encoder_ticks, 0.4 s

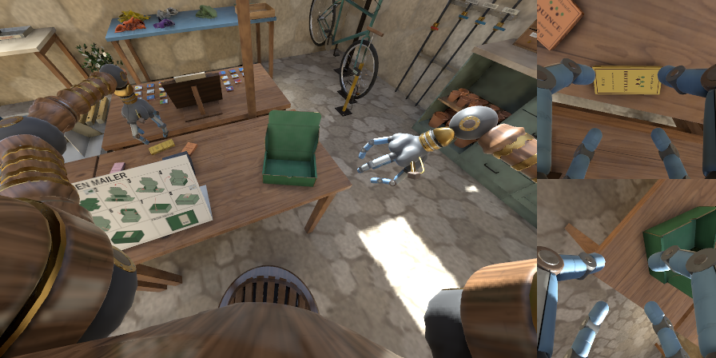R joints 84 83 -91 120 104 -70 2, 566 -333 1000, 12 48 -87, 84 42 35, 80, tips 0 -50 179, 50 0 179, 0 50 179, -49 0 179. L joints 57 85 -95 51 90 -83 -10, 764 677 908, 0 0 -100, -100 7 0, 109, tips 0 64 179, 64 0 179, 0 -65 179, -64 0 179. Torso joints 308. Base. Camera 107 8 1541, 56 6 -83, 10 -99 0
3004,2998,1012,3413,3227,1257,2071,80,0,-50,179,50,0,179,0,50,179,-49,0,179,2699,3018,965,2627,3068,1106,1933,109,0,64,179,64,0,179,0,-65,179,-64,0,179,308,0,0,2048

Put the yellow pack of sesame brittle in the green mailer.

3003,2998,1012,3412,3227,1257,2071,80,0,-49,179,49,0,179,0,49,179,-49,0,179,2686,2975,963,2595,3041,1136,1912,110,0,64,179,64,0,179,0,-64,179,-64,0,179,308,0,0,2048
